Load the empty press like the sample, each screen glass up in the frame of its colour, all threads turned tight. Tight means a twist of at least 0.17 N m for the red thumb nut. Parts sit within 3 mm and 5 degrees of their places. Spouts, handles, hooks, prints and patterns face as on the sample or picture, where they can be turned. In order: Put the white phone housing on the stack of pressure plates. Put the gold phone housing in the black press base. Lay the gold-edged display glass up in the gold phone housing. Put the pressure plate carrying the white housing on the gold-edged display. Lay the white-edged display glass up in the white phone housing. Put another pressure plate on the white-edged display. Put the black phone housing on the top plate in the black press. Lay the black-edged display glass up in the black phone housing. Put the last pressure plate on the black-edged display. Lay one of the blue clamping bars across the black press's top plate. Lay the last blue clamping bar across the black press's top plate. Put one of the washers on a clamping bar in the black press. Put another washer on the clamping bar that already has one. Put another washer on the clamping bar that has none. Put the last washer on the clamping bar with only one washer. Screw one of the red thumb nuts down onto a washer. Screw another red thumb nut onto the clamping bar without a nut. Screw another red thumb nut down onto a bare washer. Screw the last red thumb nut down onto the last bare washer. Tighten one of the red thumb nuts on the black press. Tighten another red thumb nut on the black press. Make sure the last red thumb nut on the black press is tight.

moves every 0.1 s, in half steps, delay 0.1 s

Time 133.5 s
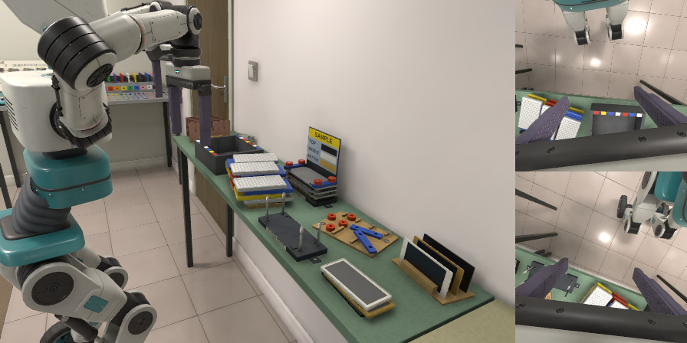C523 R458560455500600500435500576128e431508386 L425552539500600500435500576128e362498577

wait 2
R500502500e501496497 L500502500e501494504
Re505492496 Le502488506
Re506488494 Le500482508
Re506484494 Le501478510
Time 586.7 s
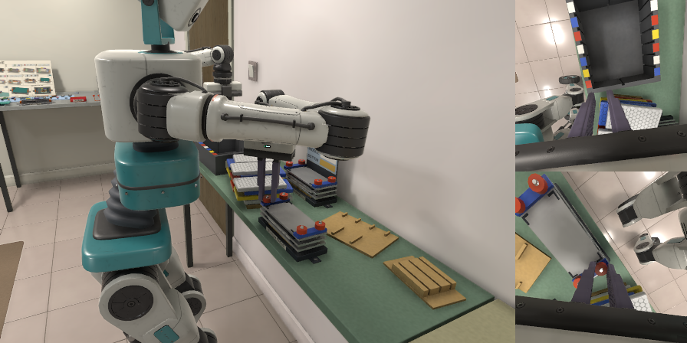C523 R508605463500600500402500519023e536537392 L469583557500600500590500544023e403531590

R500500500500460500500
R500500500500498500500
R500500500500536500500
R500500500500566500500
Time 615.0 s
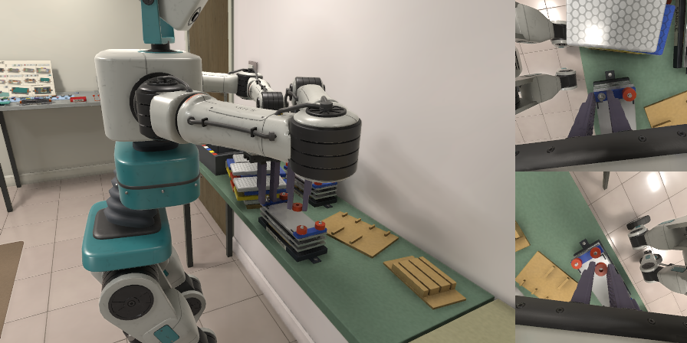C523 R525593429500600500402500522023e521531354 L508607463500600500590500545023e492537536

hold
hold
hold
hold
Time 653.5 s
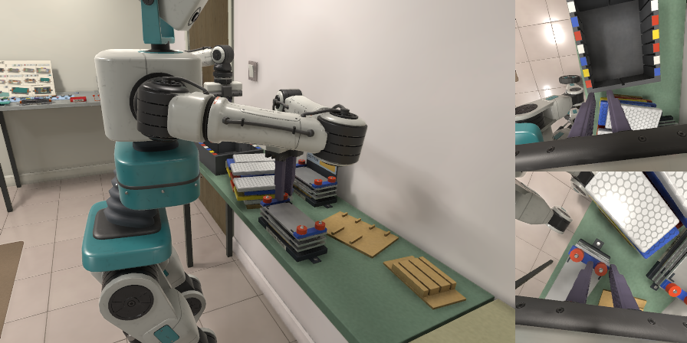C523 R520605469500600500564500577032e535541395 L469583557500600500590500545023e403530590

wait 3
R500500500500500500490
hold
hold
R500500500500532500500
R500500500499560498500
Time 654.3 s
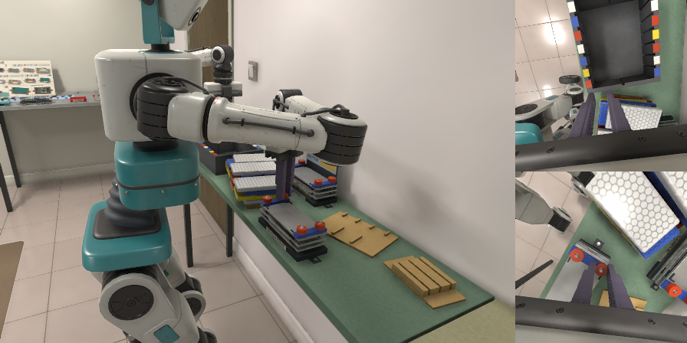C523 R520605469500600500566501575022e535541395 L469583557500600500590500545023e403530590

R500500500499556498500e501498502
R500500500500536500500
R500500500502522499500
hold
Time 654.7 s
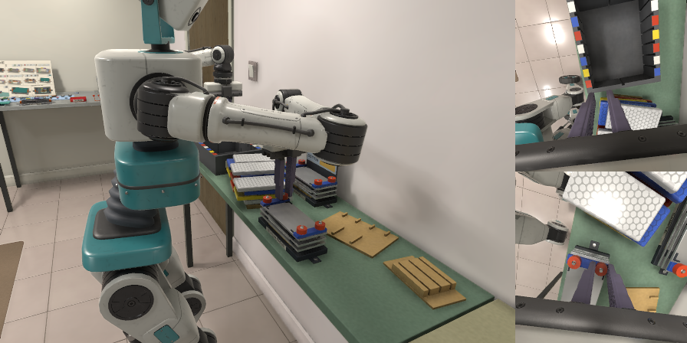C523 R520605469500600500584500554022e535540395 L469583557500600500589500545023e403530590

R500500500500510500500
hold
hold
R500500500500506500510
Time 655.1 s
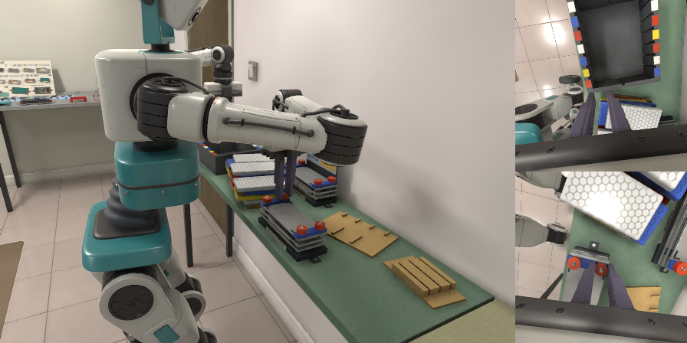C523 R520605469500600500585500553022e535541395 L469583557500600500590500545023e403530590

hold
hold
hold
hold
hold
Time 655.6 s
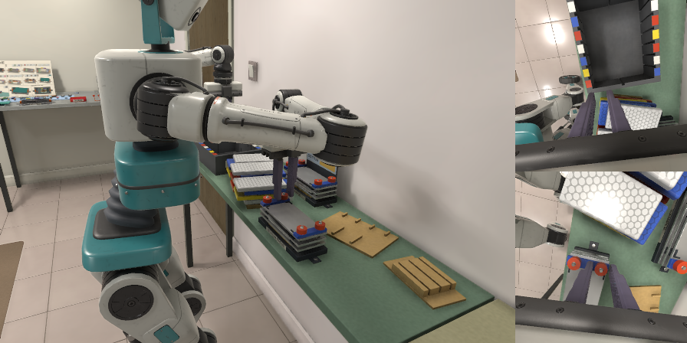C523 R520605469500600500586500551032e535541395 L469583557500600500590500545023e403530590

hold
hold
R500478500
R502454499
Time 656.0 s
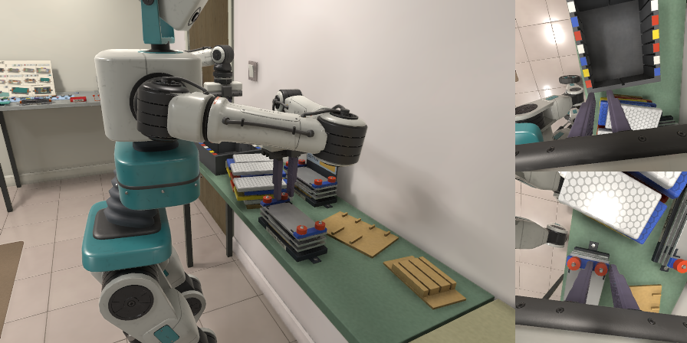C523 R520605469500600500586500550032e535541395 L469583557500600500590500545023e403530590

R502430493
R502418479
R504426438
R505444402
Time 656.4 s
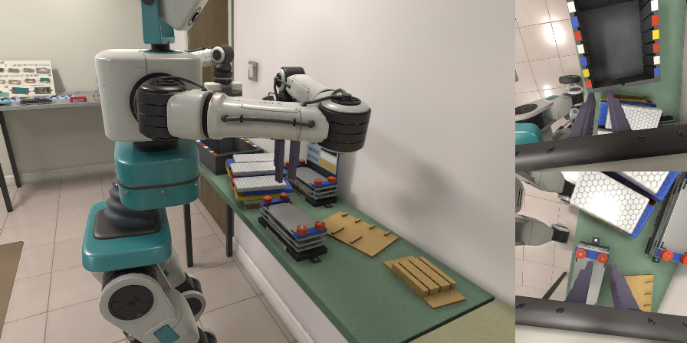C523 R520590465500600500586500551032e536534393 L469583557500600500590500545023e403530590

R507456393
R505464408
R502480447
R501494483
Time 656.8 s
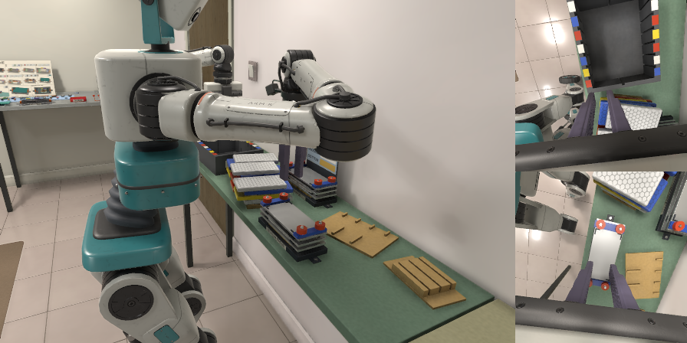C523 R522580445500600501586499550032e531530373 L469583557500600500590500545023e403530590

R501500497
hold
hold
hold
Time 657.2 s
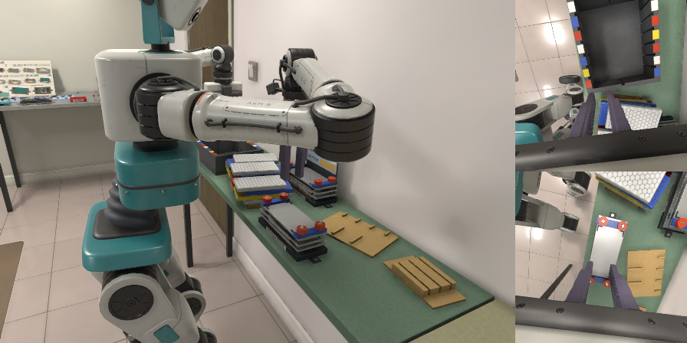C523 R522580444500600500586500551032e530529371 L469583557500600500590500545023e403530590

hold
hold
hold
hold
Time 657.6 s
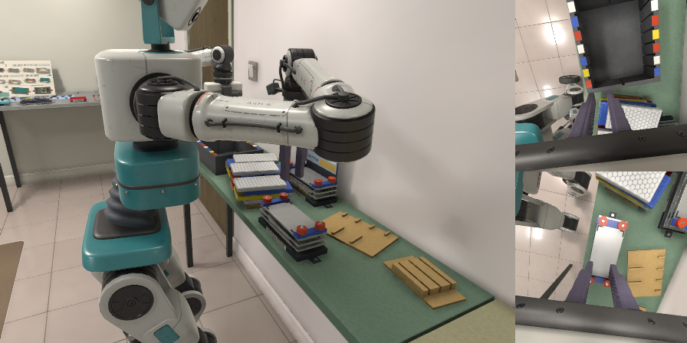C523 R522580444500600500586500551032e530529371 L469583557500600500590500545023e403530590

hold
hold
hold
hold
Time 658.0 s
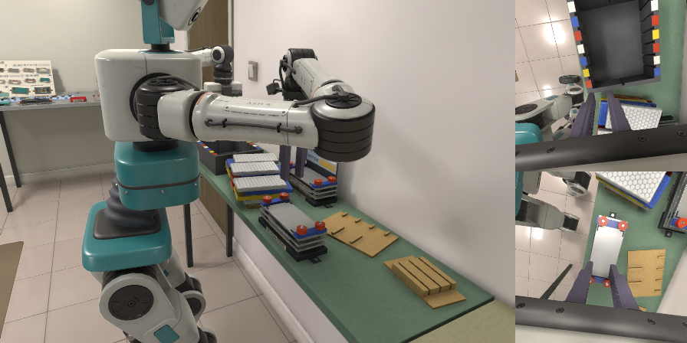C523 R522580444500600500586500551032e530529371 L469583557500600500590500545023e403530590

done
